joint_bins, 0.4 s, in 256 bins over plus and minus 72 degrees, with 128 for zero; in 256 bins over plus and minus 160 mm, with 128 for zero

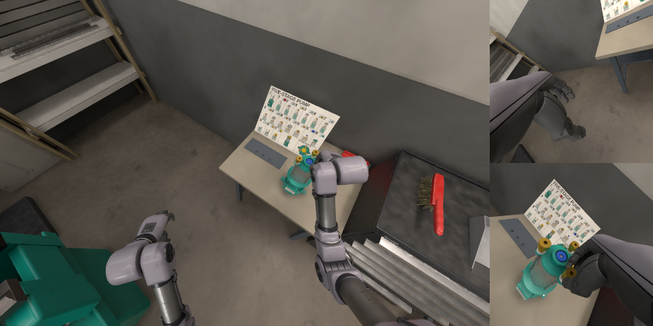R joints 13 9 121 -6 -100 23, 483 -341 1054, 0 2 -100, 91 -42 0, 16, tips 16 32 124, 22 62 125, 5 63 124, -12 41 58, -27 38 53. L joints -15 -8 140 -7 -88 -9, 346 263 984, -1 6 -100, -100 2 1, 60, tips 15 -10 125, 24 -84 126, 5 -84 125, -14 -85 122, -36 -84 109. Torso joints 547. Base. Camera 225 -9 1643, 48 -7 -87, -14 -99 0

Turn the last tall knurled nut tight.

141 109 102 74 116 179 6 126 115 134 129 136 131 128 135 132 128 128 127 128 128 128 128 128 128 128 128 128 159 128 128 128 128 128 128 128 128 128 128 128 128 128 128 128 128 128 128 128
